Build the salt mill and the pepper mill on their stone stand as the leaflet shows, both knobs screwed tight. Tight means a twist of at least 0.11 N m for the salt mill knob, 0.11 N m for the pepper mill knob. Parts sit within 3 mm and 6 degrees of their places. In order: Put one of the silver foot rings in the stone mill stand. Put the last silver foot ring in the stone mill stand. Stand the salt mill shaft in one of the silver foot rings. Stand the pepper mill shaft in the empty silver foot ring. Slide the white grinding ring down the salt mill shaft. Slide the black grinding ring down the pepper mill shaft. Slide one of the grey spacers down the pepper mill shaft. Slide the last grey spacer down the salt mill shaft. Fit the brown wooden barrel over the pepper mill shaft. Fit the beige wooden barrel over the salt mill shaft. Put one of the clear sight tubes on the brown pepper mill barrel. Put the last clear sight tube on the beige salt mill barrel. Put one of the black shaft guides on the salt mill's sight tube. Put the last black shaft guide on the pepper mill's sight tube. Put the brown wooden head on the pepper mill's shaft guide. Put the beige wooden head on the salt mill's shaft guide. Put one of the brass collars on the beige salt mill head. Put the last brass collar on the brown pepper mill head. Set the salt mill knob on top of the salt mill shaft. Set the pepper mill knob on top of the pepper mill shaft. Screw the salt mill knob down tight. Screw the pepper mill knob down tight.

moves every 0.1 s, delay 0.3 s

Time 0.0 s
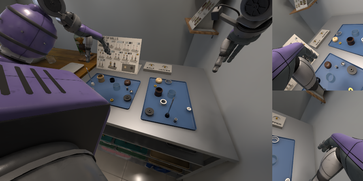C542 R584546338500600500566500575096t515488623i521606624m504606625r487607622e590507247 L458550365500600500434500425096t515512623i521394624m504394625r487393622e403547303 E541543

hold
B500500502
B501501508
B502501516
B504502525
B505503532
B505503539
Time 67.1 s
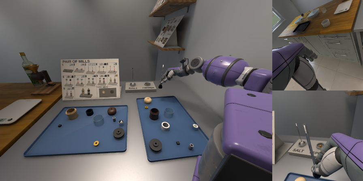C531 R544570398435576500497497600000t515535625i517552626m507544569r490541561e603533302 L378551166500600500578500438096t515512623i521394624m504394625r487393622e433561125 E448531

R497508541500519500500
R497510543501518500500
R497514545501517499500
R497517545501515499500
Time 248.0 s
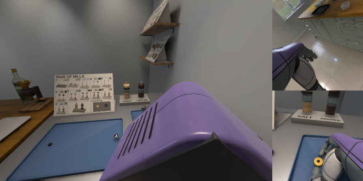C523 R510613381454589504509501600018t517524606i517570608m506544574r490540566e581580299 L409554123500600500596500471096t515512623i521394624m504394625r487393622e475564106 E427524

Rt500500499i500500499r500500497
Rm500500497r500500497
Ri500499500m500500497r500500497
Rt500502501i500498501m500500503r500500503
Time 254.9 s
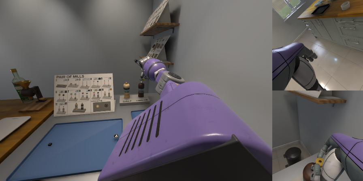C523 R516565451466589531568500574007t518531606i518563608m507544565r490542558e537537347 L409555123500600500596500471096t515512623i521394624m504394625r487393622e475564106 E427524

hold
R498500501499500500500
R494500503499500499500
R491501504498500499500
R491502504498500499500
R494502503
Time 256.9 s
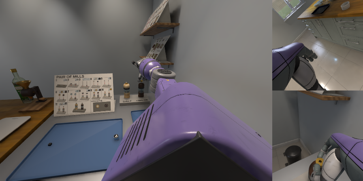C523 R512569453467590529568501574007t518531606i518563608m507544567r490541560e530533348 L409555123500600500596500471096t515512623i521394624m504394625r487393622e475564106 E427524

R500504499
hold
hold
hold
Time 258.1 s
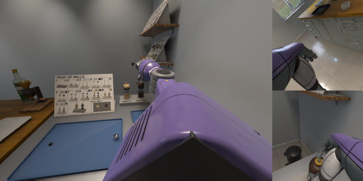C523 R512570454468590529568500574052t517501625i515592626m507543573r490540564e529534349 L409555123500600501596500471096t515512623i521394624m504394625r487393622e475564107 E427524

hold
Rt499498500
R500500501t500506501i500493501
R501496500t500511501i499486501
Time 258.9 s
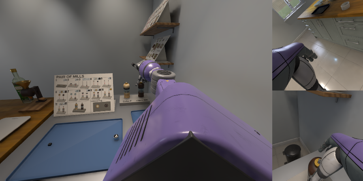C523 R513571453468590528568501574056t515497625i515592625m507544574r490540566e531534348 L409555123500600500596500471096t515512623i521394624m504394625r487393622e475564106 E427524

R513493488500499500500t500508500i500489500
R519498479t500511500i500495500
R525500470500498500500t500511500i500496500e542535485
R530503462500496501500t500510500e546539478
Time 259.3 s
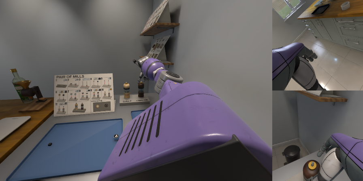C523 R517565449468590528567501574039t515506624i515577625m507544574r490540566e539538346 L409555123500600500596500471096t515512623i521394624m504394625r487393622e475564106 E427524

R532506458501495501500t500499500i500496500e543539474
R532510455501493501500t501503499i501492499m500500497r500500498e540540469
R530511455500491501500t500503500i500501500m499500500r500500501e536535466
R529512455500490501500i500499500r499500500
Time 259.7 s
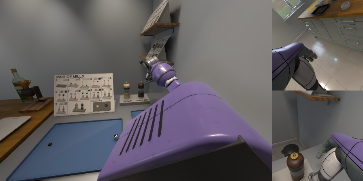C523 R529566434466590528564500577026t515517625i515573625m507544574r490540566e557554338 L409554123500600500596500471096t515512623i521394624m504394625r487393622e475564106 E427524

R528512455500490501500i500504500m500500502r500500501
R528512456500489501500i500502500
R529513455500489502500
R529513455499489502500
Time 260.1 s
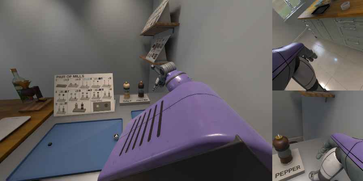C523 R541570414462589525553499584022t515520625i515571625m506544574r490540566e571569322 L409554123500600500596500471096t515512623i521394624m504394625r487393622e475564106 E427524

R528512455499489502500
R528512456500489502500
R529512456500489502500
R529512455500489502500
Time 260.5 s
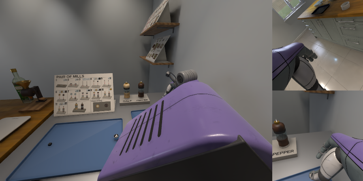C523 R554576395456588519540500592023t515520625i515573625m506544575r490540566e579579304 L409554123500600500596500471096t515512623i521394624m504394625r487393622e475564106 E427524

R529512455500489502500
R529511455500489502500
R529511456500490502500
R529512455500491501500
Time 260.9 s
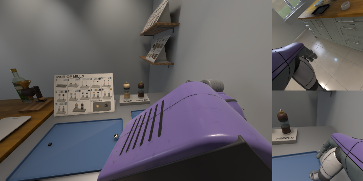C523 R566581375452587514526499597023t515520625i515573625m506544575r490540566e582586286 L409554123500600500596500471096t515512623i521394624m504394625r487393622e475564106 E427524

R527513456499492501500
R523515460499494501500
R516518467500496501500
R507521476500498501500
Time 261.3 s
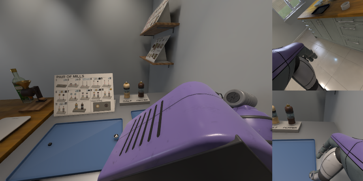C523 R578586356449586507513499599023t515520625i515573625m506544575r490540566e583588270 L409554123500600500596500471096t515512623i521394624m504394625r487393622e475564106 E427524

R500521485
R496516494
R496510499
R498505500
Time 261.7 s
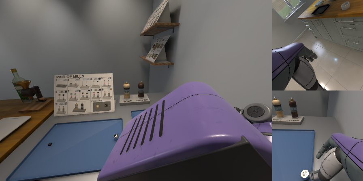C523 R582594344448585506510499600023t515520625i515573625m506544575r490540566e579591260 L409554123500600500596500471096t515512623i521394624m504394625r487393622e475564106 E427524

R499502500
hold
hold
R497503500
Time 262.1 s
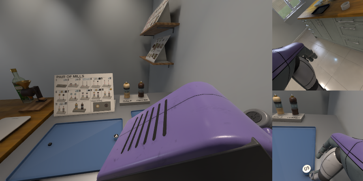C523 R581597344448585505510500600023t515520625i515573625m506544575r490540566e577592259 L409554123500600500596500471096t515512623i521394624m504394625r487393622e475564106 E427524

R494508500
R490514500e489510499
R487518501e483516503
R488518501e480518507
R490515501e481517509
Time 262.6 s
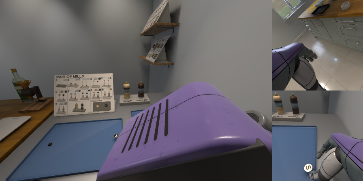C523 R579600344448585505510500600023t515520625i515573625m506544575r490540566e575595259 L409554123500600500596500471096t515512623i521394624m504394625r487393622e475564106 E427524

R493510501e486512508
R496506500e490508507
R499503500
hold
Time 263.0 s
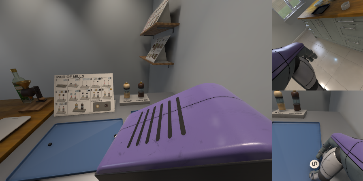C523 R574607344448585505510500600023t515520625i515573625m506544575r490540566e567602261 L409554123500600500596500471096t515512623i521394624m504394625r487393622e475564106 E427524

hold
R500500500
Rt500504500i500498500
R500500500500499500500t500510500i500492500
Rt500512500i500489500
Rt500502500i500498500
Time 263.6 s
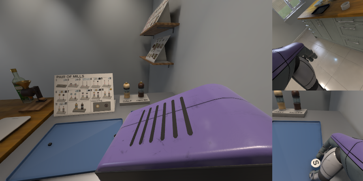C523 R574608345448585505510500600023t515520625i515573625m506544575r490540566e566603262 L409554123500600500596500471096t515512623i521394624m504394625r487393622e475564106 E427524

Rt500506498i500495498m500500499r500500499
Rt501511497i501490497m500500497r500500497
Rt501515495i501487496
Rt501513496i502488497m500500497r500500497
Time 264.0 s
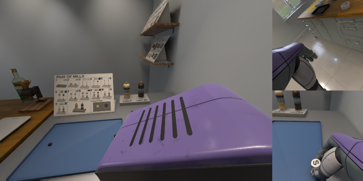C523 R574608344448585505509500600012t515528625i515567626m506544575r490540566e566603262 L409554123500600500596500471096t515512623i521394624m504394625r487393622e475564106 E427524

Rt501513496i502487496m500500497r500500497
Rm500500497
Rm500500497r500500497
Rm500500497r500501497
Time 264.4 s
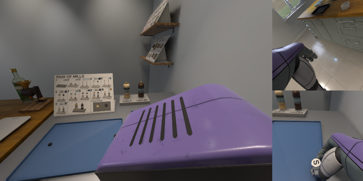C523 R574608344448585505509500600009t515531624i515565625m507544572r490540563e566603262 L409554123500600500596500471096t515512623i521394624m504394625r487393622e475564106 E427524

R500499500
R500495500m500500497r500501498
R500489501
R500480503m500500497r500501498
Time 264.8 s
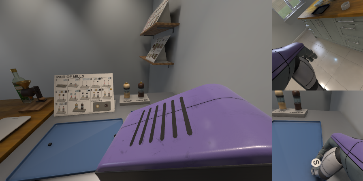C523 R574608344448585505509500600009t515530624i515565625m507544567r490541558e566603262 L409554123500600500596500471096t515512623i521394624m504394625r487393622e475564106 E427524

R500473507
R500466517500501500500
R499463528m500501499r500501499e520484533
R499463535500502500500e520480537
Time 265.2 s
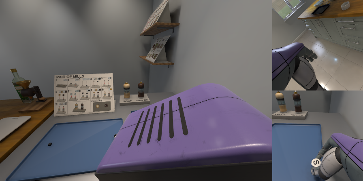C523 R574601345448585505509500600009t515530624i515565625m507544564r490542557e568601264 L409554123500600500596500471096t515512623i521394624m504394625r487393622e475564106 E427524

R499464539e525471531
R499466540500503500500e523468530
R499467541500504500500
R497469542500504500500
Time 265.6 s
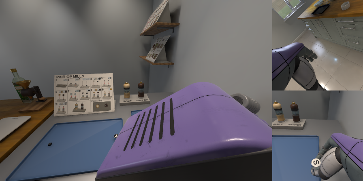C523 R573584360448585506511500599009t515530624i515565625m507545563r490543555e580591278 L409554123500600500596500471096t515512623i521394624m504394625r487393622e475564106 E427524

R495469544501504500500
R492472544501505500500
R490475545501505499500
R486478546501505499500
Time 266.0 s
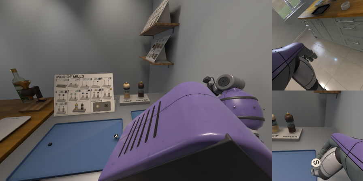C523 R573572376448585507515501599009t515530624i515565625m507545563r490543555e584581290 L409554123500600500596500471096t515512623i521394624m504394625r487393622e475564106 E427524

R482481547501505500500
R477486546501505500500
R474490544501505500500t499513497
R471494543501505500500
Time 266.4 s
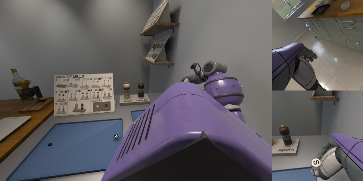C523 R566560398449585511523501597009t515530624i515565625m507545563r490543555e582566311 L409554123500600500596500471096t515512623i521394624m504394625r487393622e475564106 E427524

R467498542501505499500e476488531
R465500539501506499500e475490528
R462499538501506500500
R460499533501505500500t502513496
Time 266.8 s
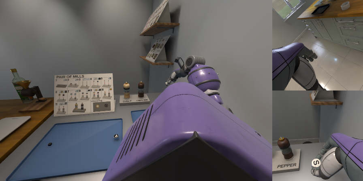C523 R554558417450585515529501596009t514530624i515565625m507545563r490543555e574559324 L409554123500600500596500471096t515512623i521394624m504394625r487393622e475564106 E427524

R458498530501505500500
R455498526501505500500
R452498523501504500500
R451498519500504500500
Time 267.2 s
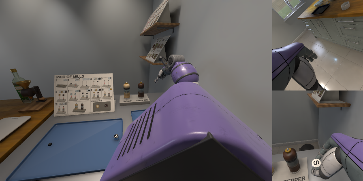C523 R538557430451585518535500594009t514530624i515565625m507545563r490543555e566555333 L409555123500600500596500471096t515512623i521394624m504394625r487393622e475564106 E427524

R449498516500504500500
R449498514501503500500
R450499512501503500500
R455500510
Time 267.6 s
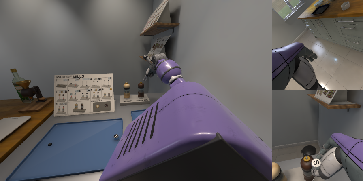C523 R515557440452585521541501591009t514530624i515565625m507545563r490543555e551545342 L409554123500600500596500471096t515512623i521394624m504394625r487393622e475564106 E427524

R460502509
R469504507500501500500
R476505505
R485505503
